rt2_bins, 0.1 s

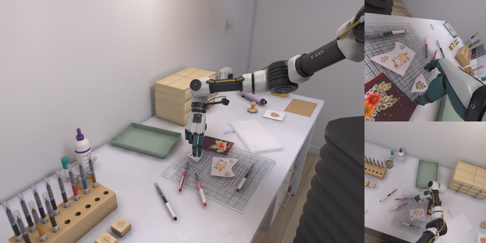R 345 -518 49, -1 -1 -100, 39 92 -1, 88, tips 15 -6 124, 24 95 126, 6 99 125, -10 40 65, -22 39 59. Camera 582 357 648, -17 -87 -47, -98 19 0

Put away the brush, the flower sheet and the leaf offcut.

0 128 128 126 128 128 128 72 128 132 128 128 127 128 128 125 128 128 128 128 128 128 128
